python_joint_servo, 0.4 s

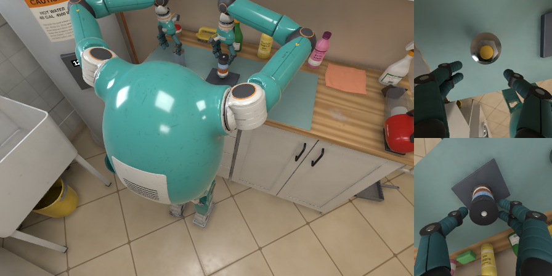R joints 94 43 -65 101 92 -96 17, 437 -48 1025, 5 2 -100, 48 88 4, 53, tips 0 -35 145, 12 35 147, -12 35 147. L joints 85 70 -63 114 95 -90 134, 430 211 1017, 8 -3 -100, -33 -95 0, 72, tips 0 46 145, 12 -43 146, -12 -44 147. Torso joints 482. Base. Camera -382 -283 1638, 52 20 -83, 36 -93 -1
right.servo_j([1.646, 0.742, -1.127, 1.759, 1.607, -1.674, 0.293])
right.gripper.move(0.053)
right.move_thumb(0.000, -0.035, 0.145)
right.move_index(0.012, 0.035, 0.147)
right.move_middle(-0.012, 0.035, 0.147)
left.servo_j([1.487, 1.226, -1.092, 1.993, 1.651, -1.574, 2.343])
left.gripper.move(0.072)
left.move_thumb(0.000, 0.046, 0.145)
left.move_index(0.012, -0.043, 0.146)
left.move_middle(-0.012, -0.044, 0.147)
torso.move(0.482)
base.move(0.000, 0.000, 0.000)

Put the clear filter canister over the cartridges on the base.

right.gripper.move(0.059)
right.move_thumb(0.000, -0.038, 0.145)
right.move_index(0.012, 0.038, 0.147)
right.move_middle(-0.012, 0.037, 0.147)
left.servo_j([1.439, 1.167, -1.127, 1.930, 1.575, -1.528, 2.317])
left.move_index(0.012, -0.044, 0.146)
